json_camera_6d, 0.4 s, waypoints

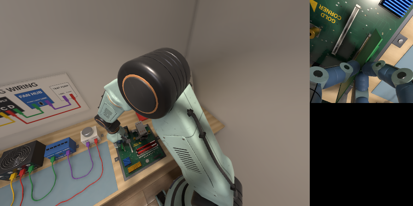R -210 237 628, -1 70 71, -88 34 -34, 4, tips 0 -11 146, 7 6 146, -8 5 146. Base. Camera 697, 0 -71 -70
{"arm": {"position": [-0.210, 0.237, 0.628], "rotation": [0.481, 0.630, -0.609, -0.877, 0.338, -0.343], "gripper": 0.004, "thumb": [0.000, -0.011, 0.146], "index": [0.007, 0.006, 0.146], "middle": [-0.008, 0.005, 0.146]}, "base": [0.000, 0.000, 0.000]}

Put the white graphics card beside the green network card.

{"arm": {"position": [-0.209, 0.238, 0.629], "rotation": [0.482, 0.627, -0.612, -0.876, 0.340, -0.342], "gripper": 0.027, "thumb": [0.000, -0.022, 0.147], "index": [0.019, 0.011, 0.147], "middle": [-0.019, 0.010, 0.146]}, "base": [-0.001, 0.000, 0.000]}
